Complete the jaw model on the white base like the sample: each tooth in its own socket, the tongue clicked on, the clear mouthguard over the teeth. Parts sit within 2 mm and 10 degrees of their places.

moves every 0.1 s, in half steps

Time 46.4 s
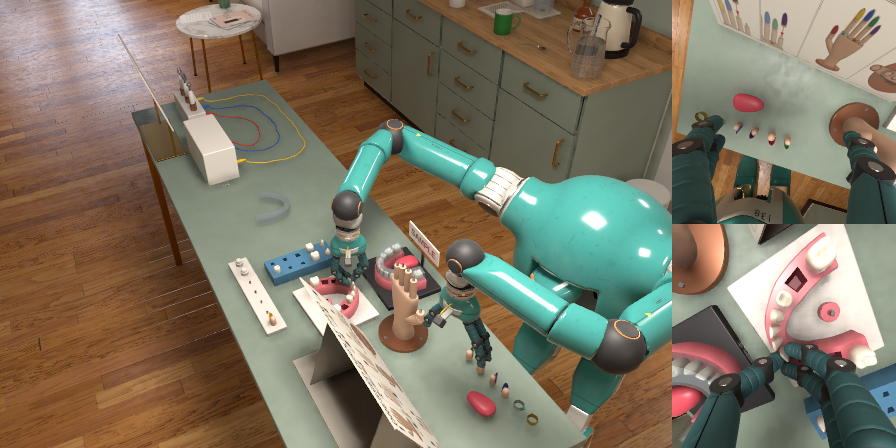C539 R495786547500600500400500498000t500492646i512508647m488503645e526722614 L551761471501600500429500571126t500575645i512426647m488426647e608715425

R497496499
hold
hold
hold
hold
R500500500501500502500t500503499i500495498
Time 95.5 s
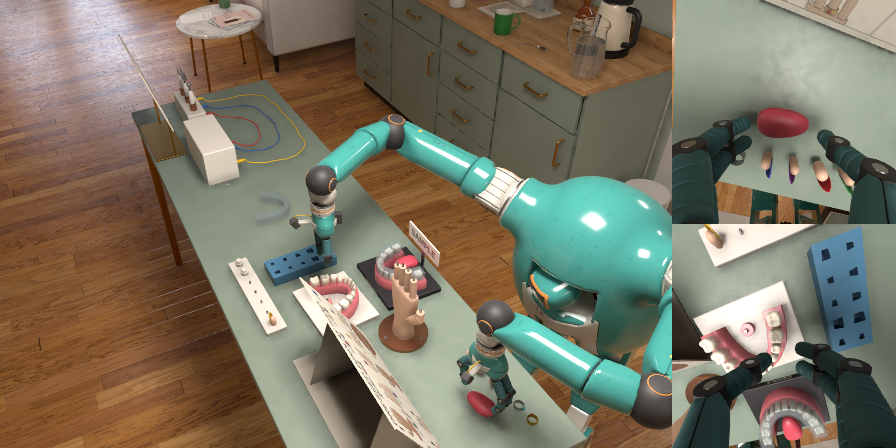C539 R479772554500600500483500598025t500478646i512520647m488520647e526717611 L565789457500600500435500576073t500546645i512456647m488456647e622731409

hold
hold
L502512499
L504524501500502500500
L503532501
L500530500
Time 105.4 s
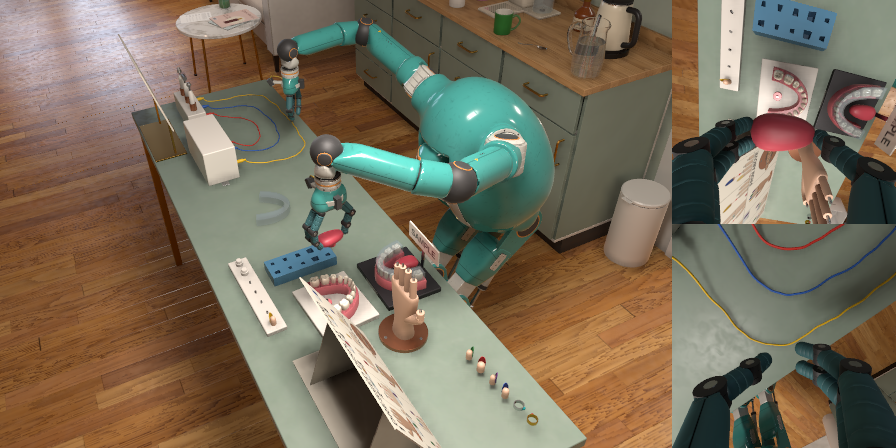C539 R450772742499600500519500598025t500478646i512520647m488520647e514716777 L484742539500600499582500557063t500540645i512459647m488461647e556706537

B492471488
B493473489
B493474490
B494476491
B494478492
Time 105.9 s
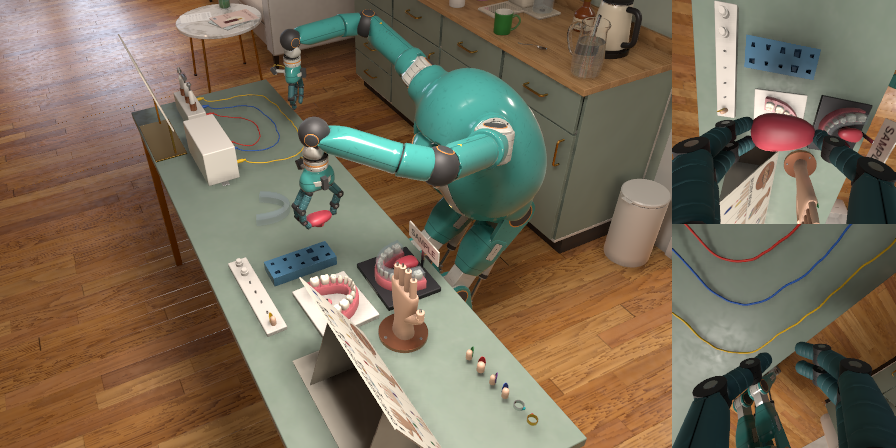C539 R450772761499600500523500597025t500478646i512520647m488520647e516716795 L478742556500600499584500554063t500540645i512459647m488461647e549706554

B495480493
B495482493
L500500500502500499500 B496484494
B496486494
B497488495
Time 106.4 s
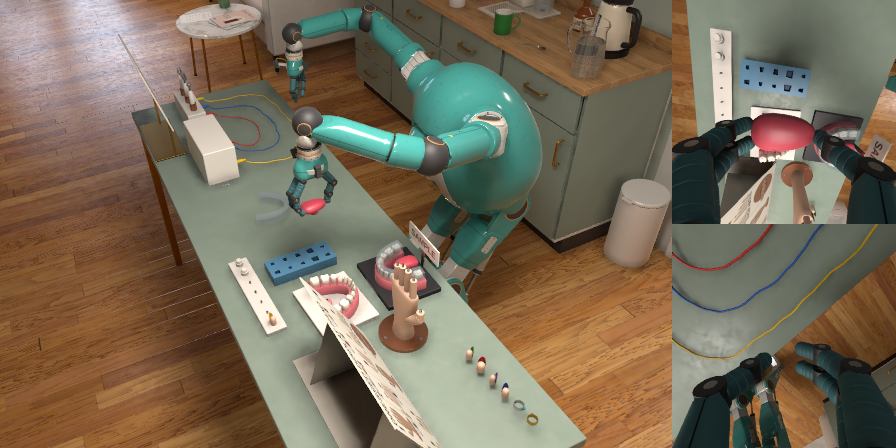C539 R452772775499600500525500597025t500478646i512520647m488520647e518716807 L474742570500600500585500552063t500540645i512459647m488461647e545706565

B498490496
B498492497
B498494498
hold
B500499500
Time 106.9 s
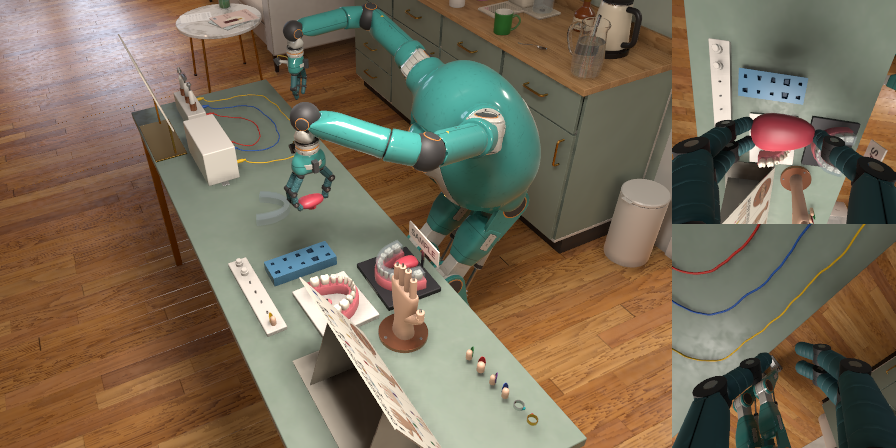C539 R452772779499600500526500597025t500478646i512520647m488520647e519716812 L472742574500600500586500552063t500540645i512459647m488461647e543706569

hold
hold
hold
hold
hold
L499502498
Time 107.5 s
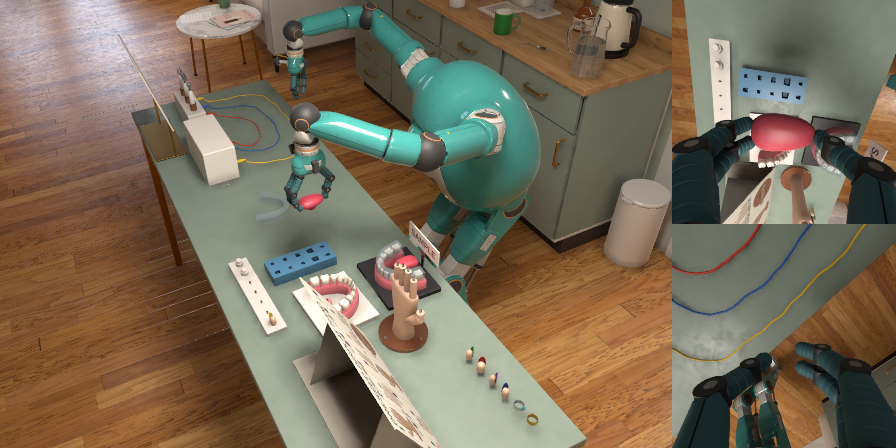C539 R452772779499600500526500597025t500478646i512520647m488520647e519716811 L472742574500600500586500552063t500540645i512459647m488461647e543706569

L502512487
L506524473
L508540453500502500500
L512554438
L514566424500504500500
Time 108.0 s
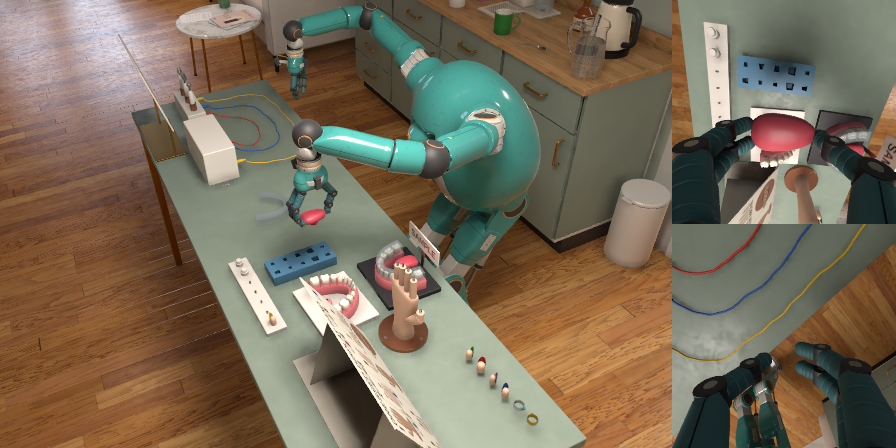C539 R452772779499600500526500597025t500478646i512520647m488520647e519716812 L474750565500600500586500551063t500540645i512459647m488461647e546710565

L514570418
L514572418501502502500
L513568422501502502500
L512562431498504501500
L511554442
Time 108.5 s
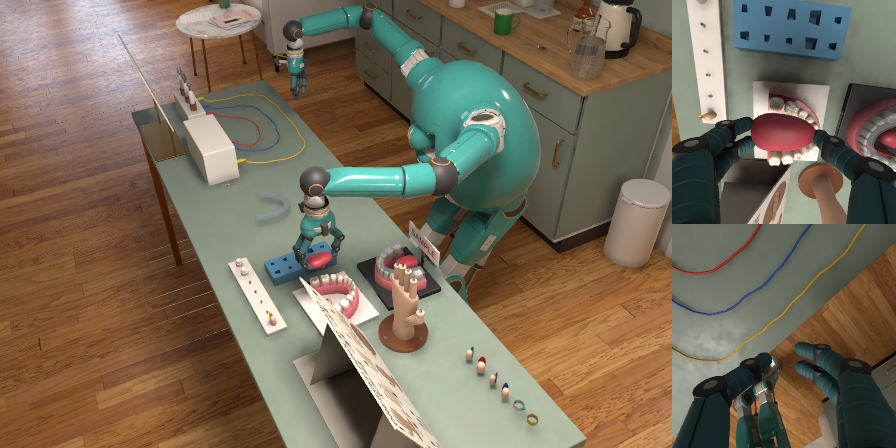C539 R452772779499600500526500597025t500478646i512520647m488520647e519716812 L477767545500600501587500549063t500540645i512459647m488461647e550719560

L508546458
L507538468
L502528480500502500500
L501518489
L499510498
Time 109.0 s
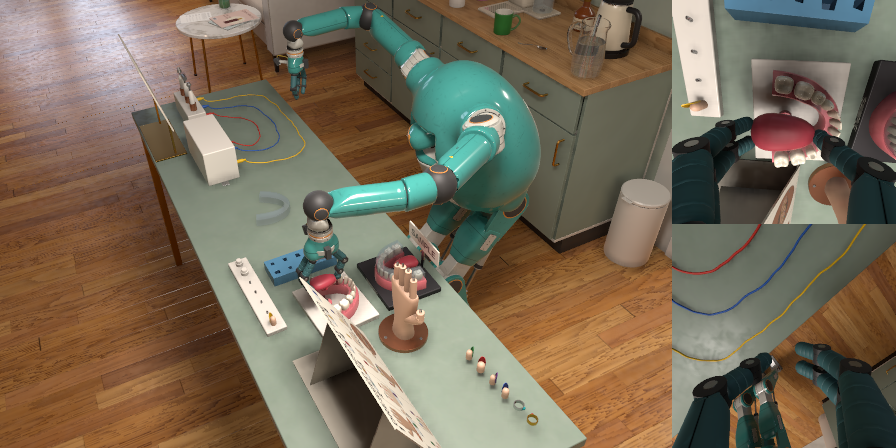C539 R452772779499600500526500597025t500478646i512520647m488520647e519716812 L479778536500600500588500547063t500540645i512459647m488461647e550724560

hold
hold
hold
hold
L505510496
L510520491
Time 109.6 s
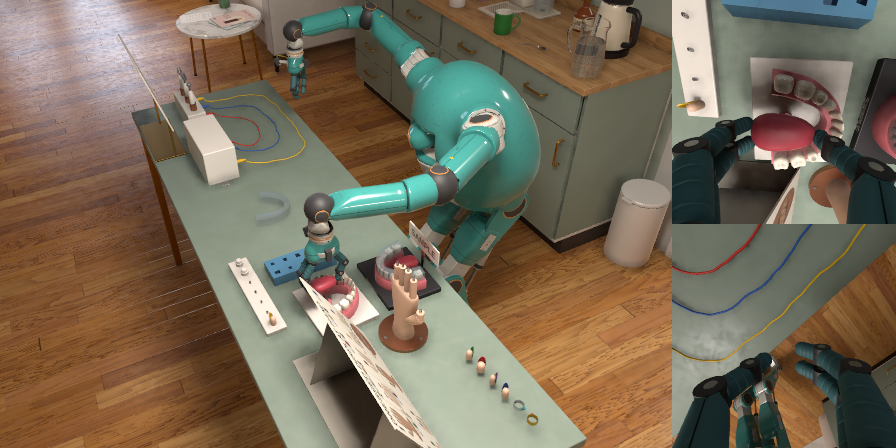C539 R452772779499600500526500597025t500478646i512520647m488520647e519716812 L480780536500600500588500547063t500540645i512459647m488461647e550724559

L510528491500502500500
L506528494
L504524499
L500514500
L500506500
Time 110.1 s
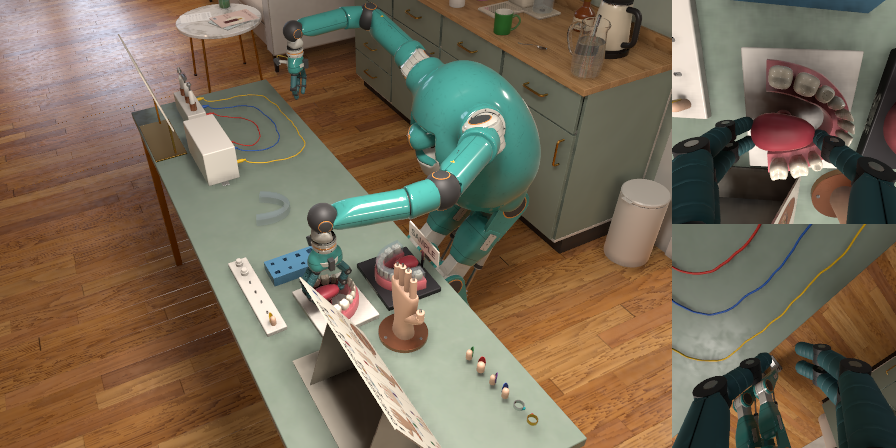C539 R452772779499600500526500597025t500478646i512520647m488520647e519716812 L481785534500600500589500546063t500540645i512459647m488461647e552727558

L500502500
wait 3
L500502500
L500506500
L500510500
L500510500
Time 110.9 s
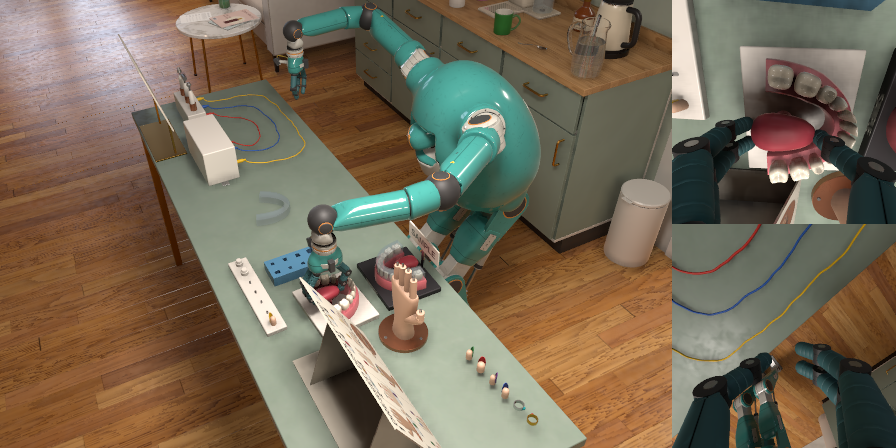C539 R452772779499600500526500597025t500478646i512520647m488520647e519716812 L481787534500600500589500546063t500540645i512459647m488461647e552727558

L500510500
L500508500
L500506500
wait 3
L500504500
L500506500
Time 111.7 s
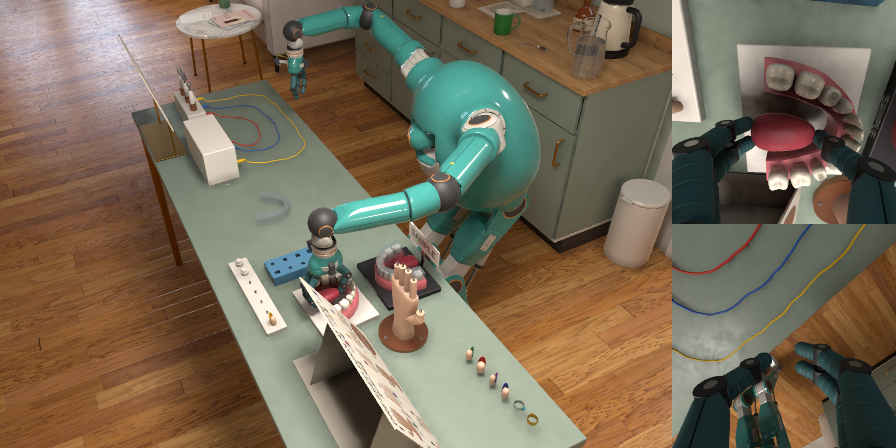C539 R452772779499600500526500597025t500478646i512520647m488520647e519716812 L481789534500600500589500546063t500540645i512459647m488461647e552728558

L500508500
L500510500
L500512500
hold
L500514500
L500516500
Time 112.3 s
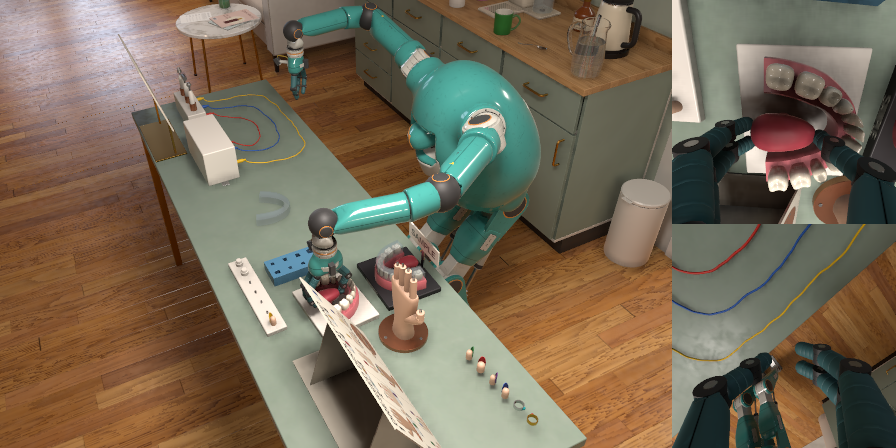C539 R452772779499600500526500597025t500478646i512520647m488520647e519716811 L481789534499600500589500546063t500540645i512459647m488461647e552729558

L500518500
hold
L500520500
L499502498
hold
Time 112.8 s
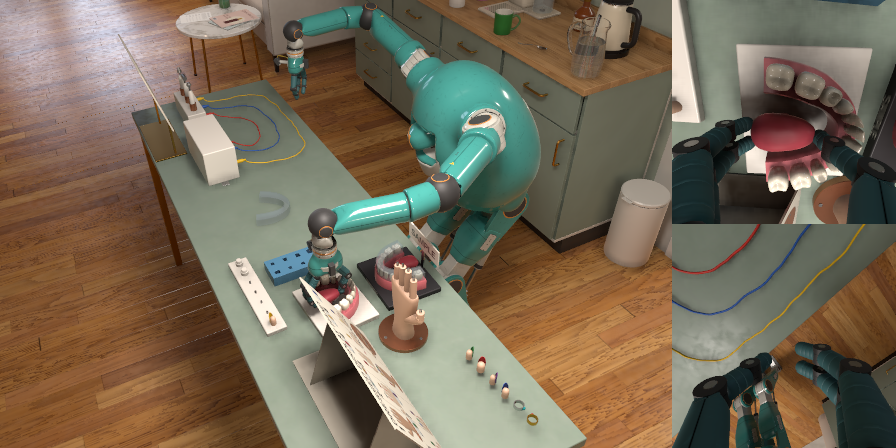C539 R452772779500600500526500597025t500478646i512520647m488520647e519716811 L481789534500600500589500546062t500540645i512459647m488461647e551729558

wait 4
L500500500
L500498500
L500496500
L500494500
hold
hold
hold
L500500500500500500500
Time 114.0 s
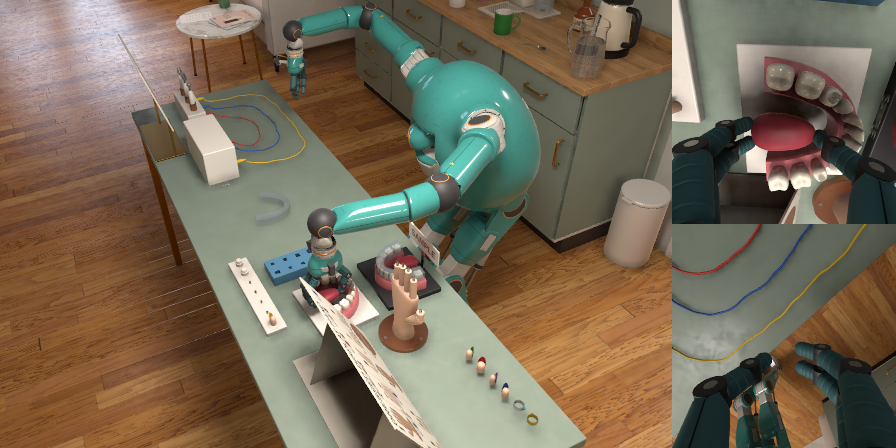C539 R452772779499600500526500597025t500478646i512520647m488520647e519716812 L481789534500600500589500546062t500539645i512459647m488461647e551728558

hold
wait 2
L501498502t500481496i500516498m500515498
L500496500t500497500i500503500m500503500
L500494500499500503500t500501500i500499500m500499500
Lt500502500i500498500m500498500
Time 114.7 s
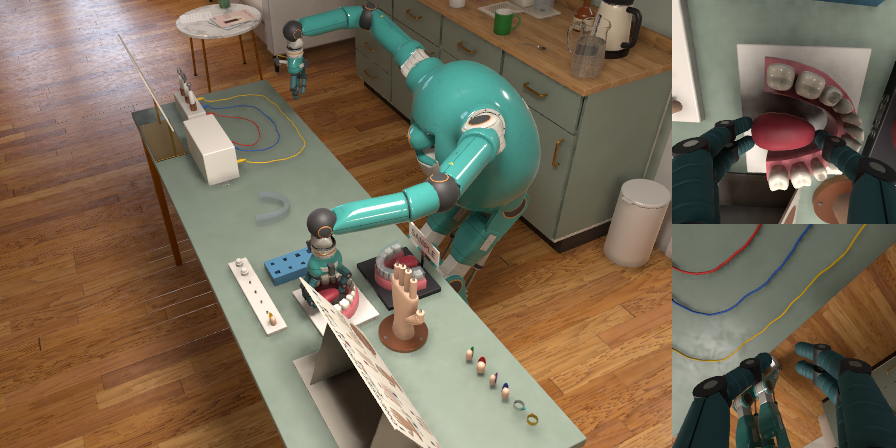C539 R452772779499600500526500597025t500478646i512520647m488520647e519716812 L481789534501600500589499546065t500541645i512458647m488460647e551728558

Lt500503500i500496500m500496500
Lt500506500i500495500m500495500
Li500497500
Li500499500
hold
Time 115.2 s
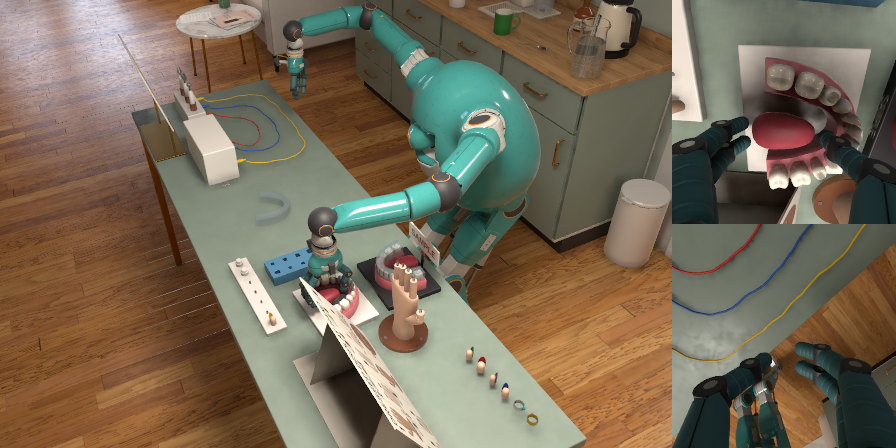C539 R452772779499600500526500597025t500478646i512520647m488520647e519716812 L481788534499600500589501546075t500547645i512454647m488455647e552728558

hold
L500492500t500492501i500506500m500506500
L500472500t500487501i500511500m500512500
L494458514500490500500t500488500i500512500
L483458552500464500500t500488500i500512500m500512500
L473468586500440500500t500488500i500512500m500512500
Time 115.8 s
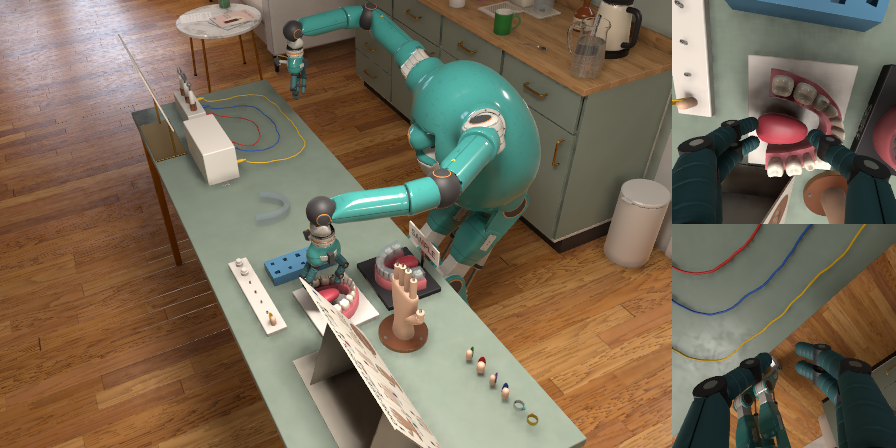C539 R452772779499600500526500597025t500478646i512520647m488520647e519716812 L479781539499600500583501556050t500534646i512466647m488467647e552725558

L465484608502426499500t500490500i500512500m500512500
L462496617502420499500t500493499i500506499m500506499
L460500618502416499500t500498500m500502500
L462500617502416499500t500495499i500504499m500504499
L462500617503416501500t500487496i500510498m500510498
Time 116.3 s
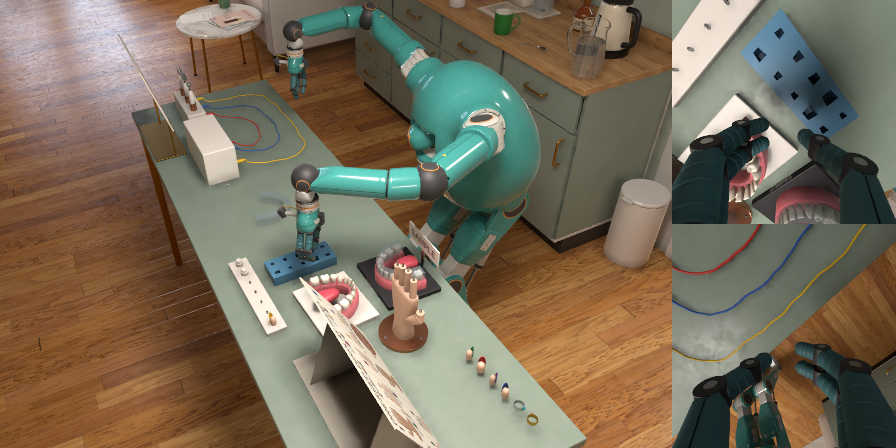C539 R452772779499600500526500597025t500478646i512520647m488520647e519716811 L469779569500600500524500597029t500523645i512476646m488477647e543724564

L462500619501416502500t500499500i500500501m500501500e451494539
L462500617500416500500t500504501i500499501e448490548
L462500617502416499500
L460498618503416501500
L461502615501418502500
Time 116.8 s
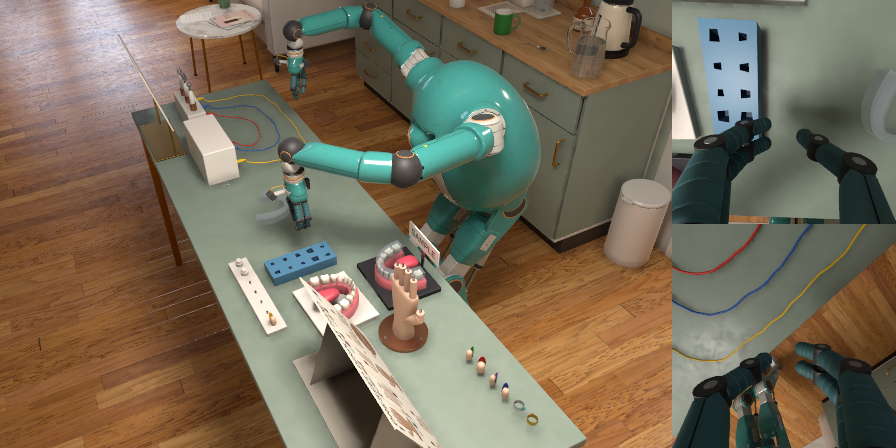C539 R452772779499600500526500597025t500478646i512520647m488520647e519716811 L459779601500600500450500586027t500523645i512478647m488478646e529722577

L460500618501416502500
L462500617502416499500
L462502617502416499500
L462506613501420502500
L468518598501430502500
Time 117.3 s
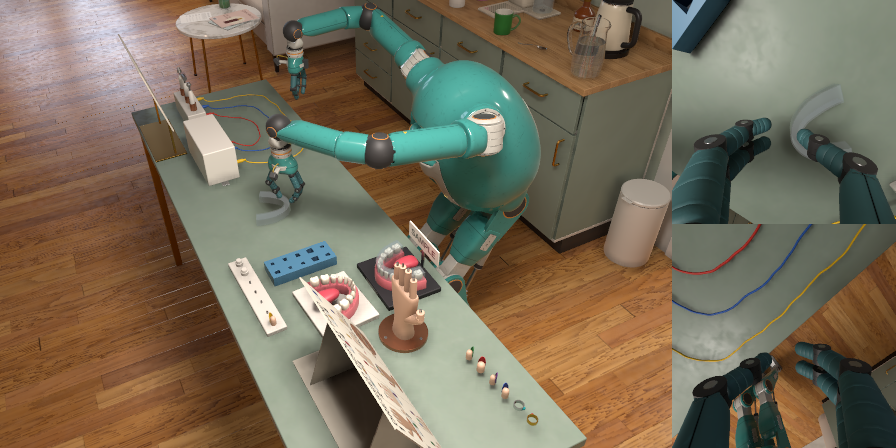C539 R452772779499600500526500597025t500478646i512520647m488520647e519716811 L449779629500600500406500534028t500523645i512478647m488478646e515723601

L474532577500446500500
L484546547500466500500
L493548523501482502500
L498536507
L500522500
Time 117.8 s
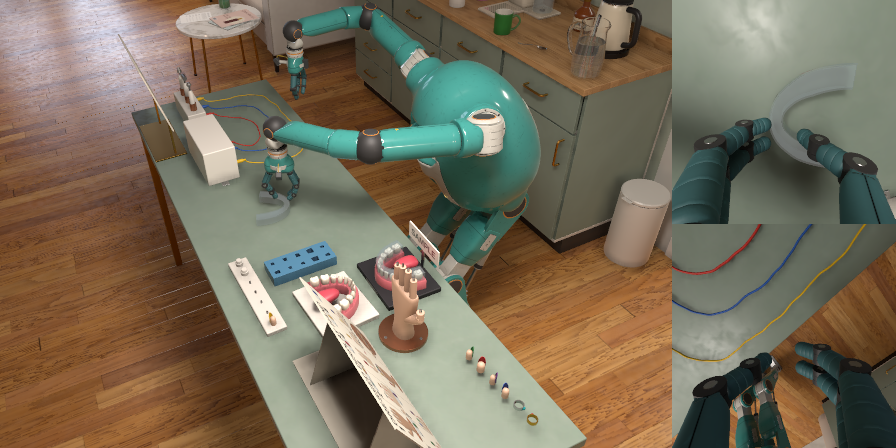C539 R452772779499600500526500597025t500478646i512520647m488520647e519716811 L444790644500600500400500498028t500523645i512478647m488478646e512728612

L500510500500500500500
hold
hold
hold
hold
L509506495
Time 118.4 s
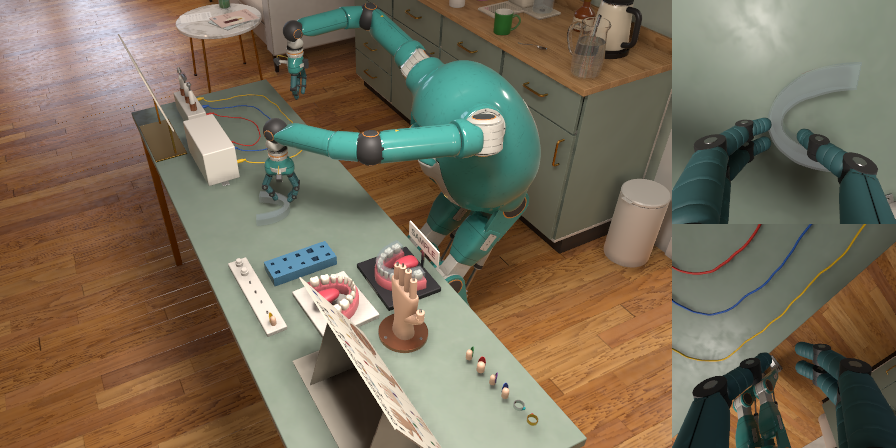C539 R452772779499600500526500597025t500478646i512520647m488520647e519716812 L444791644500600500400500498028t500523645i512478647m488478646e512729612

L518514490
L516524491
L509530495t500496500i500504500m500504500
L502526499t500495500i500505500m500505500
L500518500t500495500i500505500
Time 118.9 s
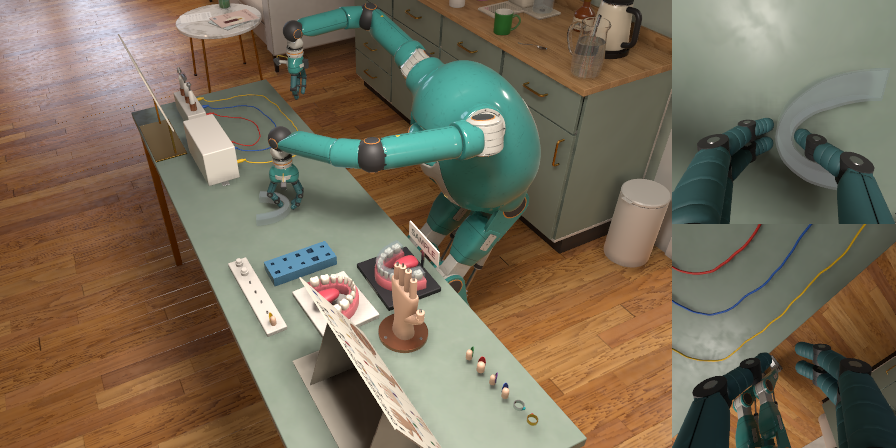C539 R452772779499600500526500597025t500478646i512520647m488520647e519716812 L447797643500600500400500498020t500519645i512482647m488482647e513732608

Lt500495500i500505500m500505500
Lt500495500i500505500m500505500
L500500500t500498500i500505500m500505500
Lt500498499i500502499m500501499
Lt500495498i500504498m500503498
Lt500493497
Lm500504499
Lt500494498i500505499
hold
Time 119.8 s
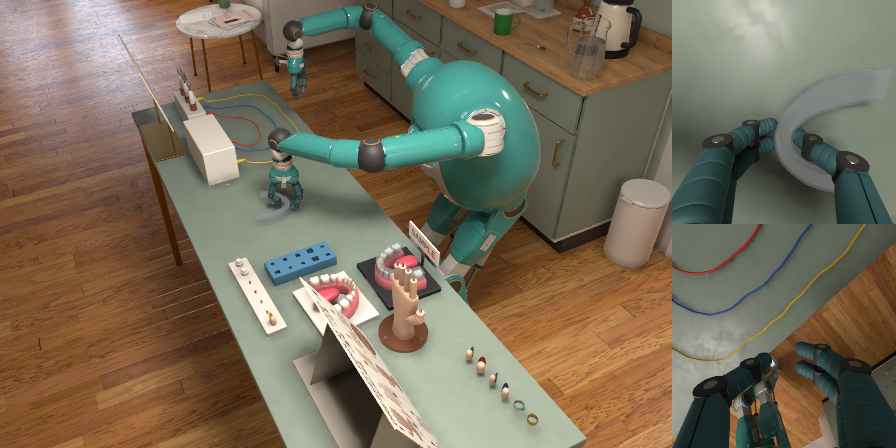C539 R452772779499600500526500597025t500478646i512520647m488520647e519716812 L447798642500600500400500498014t500516645i512485647m488485647e513732608

hold
L500480500
L500456500
L503426495
L508412485500498500500
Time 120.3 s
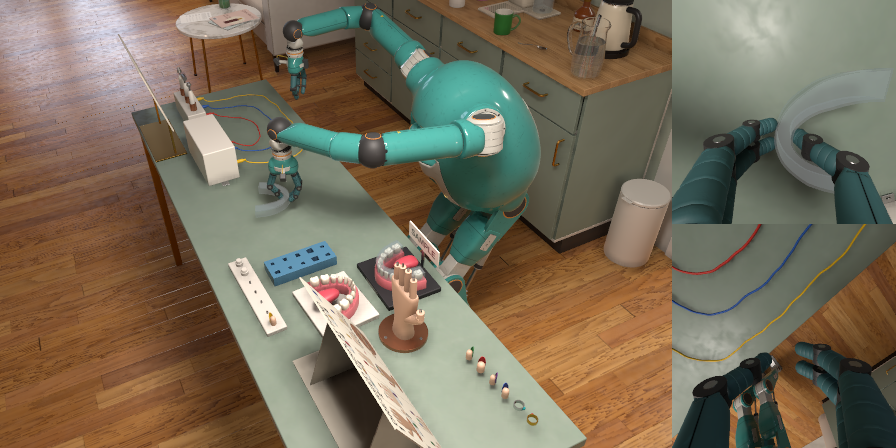C539 R452772779499600500526500597025t500478646i512520647m488520647e519716812 L447786642500600500400500498014t500516645i512485647m488485647e513728607

L525422452500494500500
L541444418500488500500
L551470396502484499500
L555488390501484497500e557484402
L556498388499486498500e561488409
